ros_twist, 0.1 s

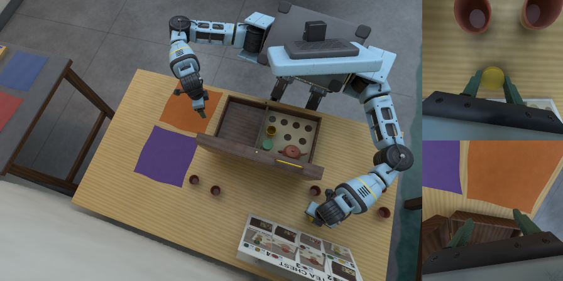R 438 -331 136, -5 7 -100, -82 -58 0, 87. L 636 314 29, 0 -1 -100, 8 100 -1, 46. Base. Camera 865 98 1222, -26 -27 -93, -49 86 -11

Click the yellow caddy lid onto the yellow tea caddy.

right_twist: {linear: {x: 0.000, y: 0.000, z: 0.000}, angular: {x: 0.00, y: 0.00, z: 0.00}}
right_gripper: {position: 0.087}
left_twist: {linear: {x: -0.020, y: 0.028, z: 0.107}, angular: {x: 0.00, y: 0.00, z: 0.00}}
left_gripper: {position: 0.037}
cmd_vel: {linear: {x: 0.000, y: 0.000}, angular: {z: 0.00}}
